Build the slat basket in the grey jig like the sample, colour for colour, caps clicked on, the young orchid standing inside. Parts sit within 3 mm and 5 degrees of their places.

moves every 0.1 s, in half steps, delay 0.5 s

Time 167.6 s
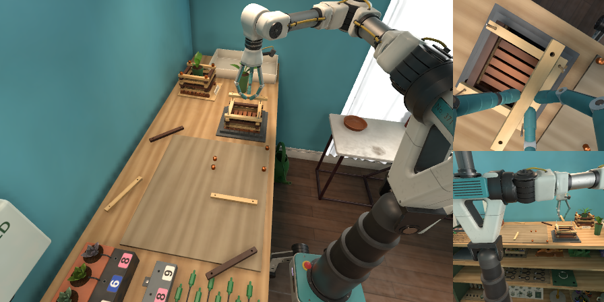C546 R524638465501600504483504402016t500482699i511507699m491508698e612566484

R502508504
Ri498497499m501496499
hold
hold
R495506511497502501500
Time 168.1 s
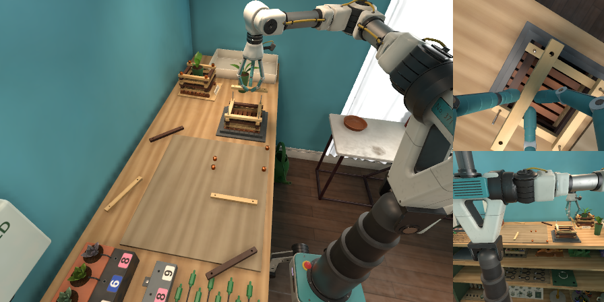C546 R526641482501600505483505402016t500482699i511507698m491508698e618569485

R490514522496506502500
R490518522
R497518512497504501500
R502514501
R502510497500500500500m501495499
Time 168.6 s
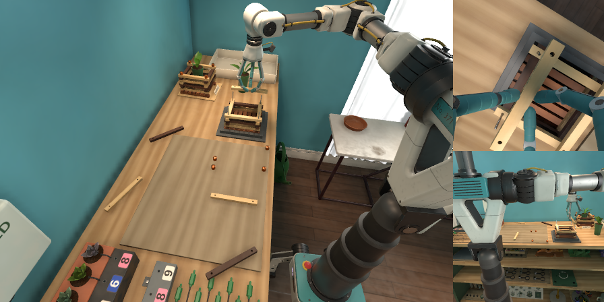C546 R527642483502600506483506402016t500482699i511507698m490507698e617569485

R502508497
R502508497
R502508497
R502508497
hold
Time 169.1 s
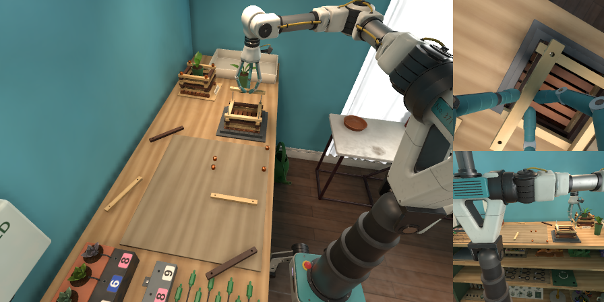C546 R525646486501600503480504402016t500482699i511507698m490507698e616569484

hold
hold
hold
R502498497502496501500
R503494495504494501500t500505499i501497499m499496499
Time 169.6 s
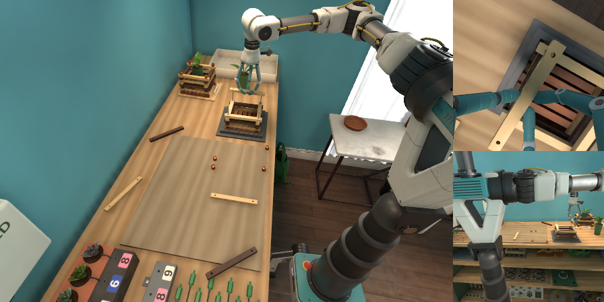C546 R525648486501600504480504402016t500482699i510507698m490506698e616569484

R503486495504494501500
R504478493503496499500
R508472484
R512470475
R511478476
R508486484
